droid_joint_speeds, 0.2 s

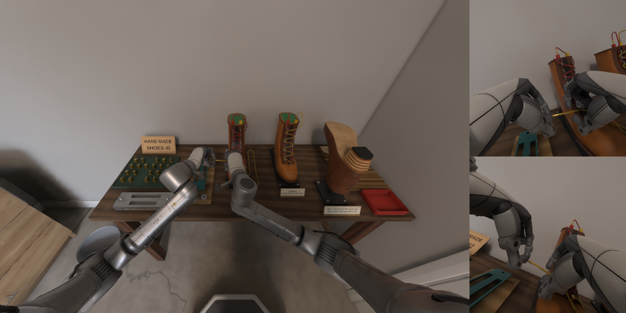R joints 29 16 -54 97 -42 -52 87, 674 42 105, 67 30 -68, 71 -2 70, 5, tips 17 35 122, 19 66 123, 7 47 80, -11 44 71. L joints 19 27 -34 114 -1 -46 61, 667 96 116, 46 -46 -76, -86 -1 -52, 0, tips 19 -44 122, 19 -58 124, 7 -49 68, -11 -46 61. Torso joints 672. Base. Head 0 42. Camera 139 1 617, 74 0 -67, 0 -100 0

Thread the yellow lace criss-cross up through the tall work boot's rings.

[0.00, -0.02, 0.00, -0.05, -0.03, 0.03, 0.02, 0.94, 0.000, 0.000, 0.000, 0.000, 0.000, 0.000, 0.000, 0.000, 0.000, 0.000, 0.000, 0.000, 0.00, 0.00, 0.00, 0.00, 0.00, 0.00, 0.00, 1.00, 0.000, 0.000, 0.000, 0.000, 0.000, 0.000, 0.000, 0.000, 0.000, 0.000, 0.000, 0.000, 0.000, 0.000, 0.000, 0.00, 0.00, 0.00]
